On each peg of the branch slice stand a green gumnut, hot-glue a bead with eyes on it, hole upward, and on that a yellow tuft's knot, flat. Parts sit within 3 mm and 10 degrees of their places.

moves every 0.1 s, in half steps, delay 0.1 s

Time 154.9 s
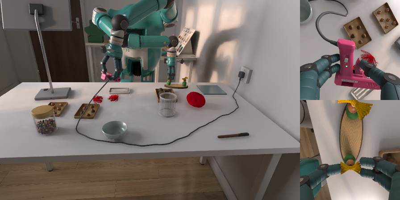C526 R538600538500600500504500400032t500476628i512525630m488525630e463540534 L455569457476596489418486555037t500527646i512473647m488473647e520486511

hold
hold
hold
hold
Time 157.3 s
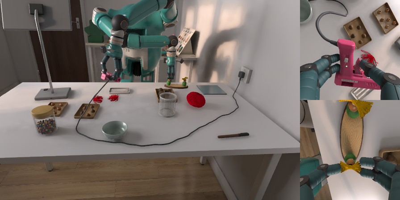C526 R537599538500600500504500400032t500475629i512525630m488525631e462540534 L455569457476596489418486555037t500527646i512473647m488473647e520486511

R500502500t500501500i500499500m500499500
Rt500499500i500501500m500501500
Rt500498500i500502500m500502500
Rt500497500i500503500m500503500
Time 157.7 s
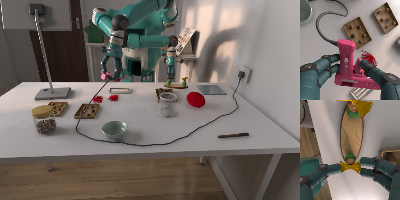C526 R537599538500600500504500400035t500474629i512526630m488526631e462540534 L455569457476596489418486555037t500527646i512473647m488473647e520486511

Rt500496501i500504500m500504500
Rt500493501i500506501m500506500
Rt500494500m500504500
Rt500496500
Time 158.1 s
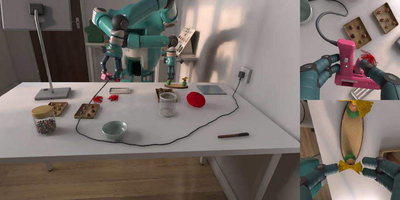C526 R537600538500600500504500400044t500469630i512530631m488531631e462540534 L455569457476596489418486555037t500527646i512473647m488473647e520486511

Ri500501500
hold
R500496500
R500490500
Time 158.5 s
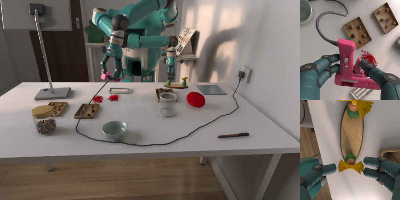C526 R537599538500600500504500400048t500466630i512532631m488532631e462540534 L455569457476596489418486555037t500527646i512473647m488473647e520486511

R496480499
R494472500
R489468500
R487468502
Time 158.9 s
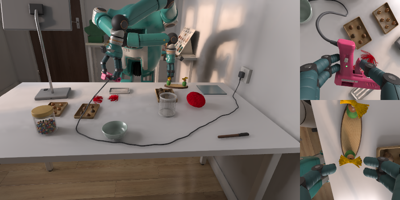C526 R536595538500600500504500400048t500466630i512532631m488532631e462538532 L455569457476596489418486555037t500527646i512473647m488473647e520486511

R487474500
R490482499
hold
hold
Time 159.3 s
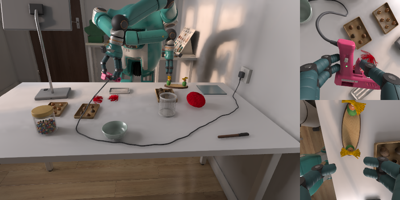C526 R534590538500600500504500400048t500466630i512532631m488532631e459537530 L455569457476596489418486555037t500527646i512473647m488473647e520486511

R500500500
hold
hold
R500500500500506500500
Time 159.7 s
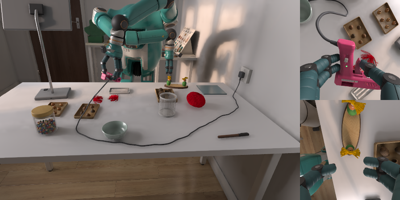C526 R534590538500600500504500400048t500466630i512532631m488532631e459537530 L455569457476596489418486555037t500527646i512473647m488473647e520486511

R501502498500514500500
R501504496500524500500
R502504494500532500500
R503504492500536500500
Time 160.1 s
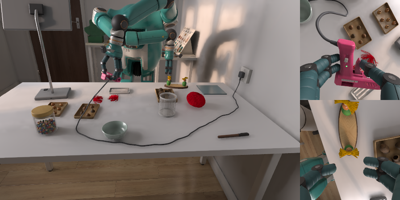C526 R534590538500600500491500400048t500466630i512532631m488532631e459537530 L455569457476596489418486555037t500527646i512473647m488473647e520486511

R503506492500536500500
R502506494500536500500e501494498
R502506494500536500500e500482494
R501504492498536499500
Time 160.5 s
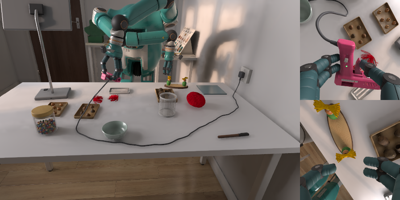C526 R534591536500600500464500407048t500466630i512532631m488532631e460538531 L455569457476596489418486555037t500527646i512473647m488473647e520486511

R500504494500536500500
R502504494500536500500
R503506492500536500500
R503506492500536500500e502502501
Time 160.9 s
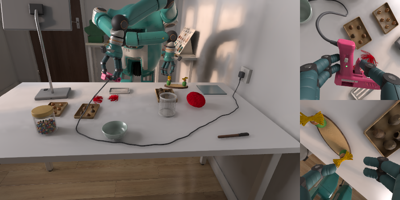C526 R534593534500600500437500422048t500466630i512532631m488532631e460538531 L455569457476596489418486555037t500527646i512473647m488473647e520486511

R502504494500536500500
R503504492498538499500
R503504492498538499500
R500506494500534500500
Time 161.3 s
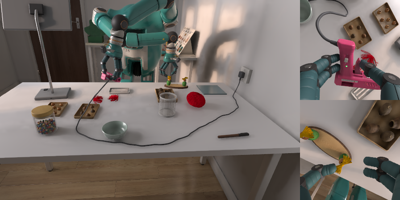C526 R535594533500600500418500443048t500466630i512532631m488532631e461539532 L455569457476596489418486555037t500527646i512473647m488473647e520486511

R500510494500532500500
R502520494500526500500
R501530496500520500500
R501538498
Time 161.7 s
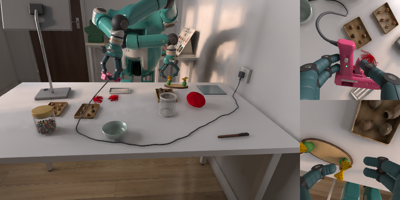C526 R535597532499600500409500459048t500466630i512532631m488532631e461541533 L455569457476596489418486555037t500527646i512473647m488473647e520486511

R500544500500504500500
R500542500
R500536500
R500526500
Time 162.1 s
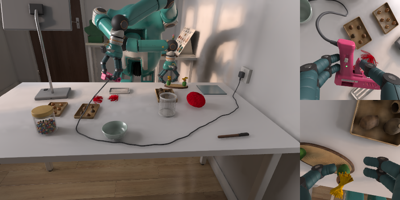C526 R535606531499600500407499462048t500466630i512532631m488532631e461545535 L455569457476596489418486555037t500527646i512473647m488473647e520486511

R500516500
R500508500
hold
hold
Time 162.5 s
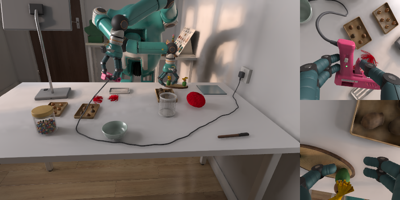C526 R535609531499600500407499462048t500466630i512532631m488532631e461547536 L455569457476596489418486555037t500527646i512473647m488473647e520486511

R497500501e495494496
R495500502
R495498502
R497500503
